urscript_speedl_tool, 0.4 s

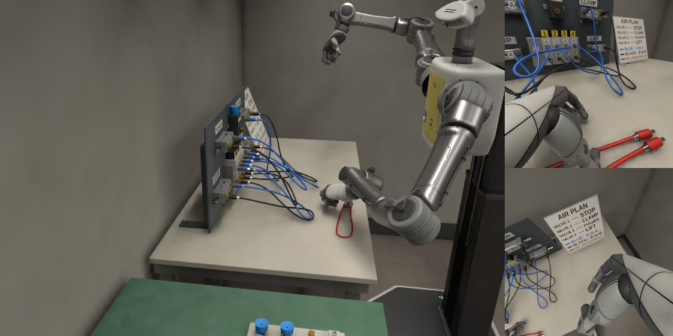R 357 294 2021, 0 66 -75, -51 64 57, 12, tips 16 31 122, 18 71 124, 7 47 80, -11 43 71. L 313 745 1503, 13 83 55, 93 9 -35, 36, tips 13 -15 126, 16 -87 128, 7 -47 80, -11 -43 71. Base. Camera 759, 0 37 93, 100 0 0

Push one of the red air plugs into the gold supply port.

speedl(in_tool([0.000, 0.000, 0.000, 0.00, 0.00, 0.00]), a=5) # right
rq_move(225) # right
set_thumb([0.000, 0.000, 0.000]) # right
set_index([0.000, 0.000, 0.000]) # right
set_middle([0.000, 0.000, 0.000]) # right
set_ring([0.000, 0.000, 0.000]) # right
speedl(in_tool([-0.006, -0.064, 0.001, 0.00, 0.00, 0.00]), a=5) # left
rq_move(168) # left
set_thumb([0.000, 0.000, 0.000]) # left
set_index([0.000, 0.000, 0.000]) # left
set_middle([0.000, 0.000, 0.000]) # left
set_ring([0.000, 0.000, 0.000]) # left
set_base([0.000, 0.000, 0.000])
